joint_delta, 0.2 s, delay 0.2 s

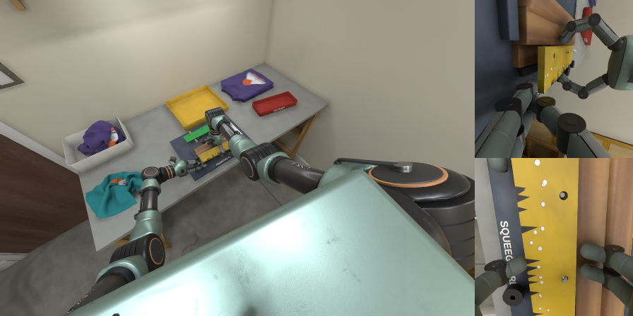R joints 43 -8 40 0 -84 -7, 613 -135 843, -2 10 -99, 98 21 0, 55, tips 0 -37 135, 12 35 135, -12 36 134. L joints 22 -7 52 65 -70 81, 560 -40 872, 19 -91 -38, 8 -37 93, 0, tips 0 -23 140, 12 -25 157, -12 -24 158. Torso joints 806. Base. Camera 115 -29 1554, 48 -23 -85, -42 -91 0

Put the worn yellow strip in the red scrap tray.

R500501492503502499493t500500499i500493495m500492496 L499500501503501496500t500489491i500511498m500509500 B500500500
